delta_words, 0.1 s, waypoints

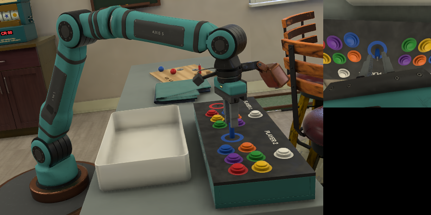R 153 374 922, 0 100 0, -25 0 97, 25. Base. Camera 1238, -4 32 95, 99 12 0

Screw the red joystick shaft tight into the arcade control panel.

R up 41 tipaway 0 B500500500
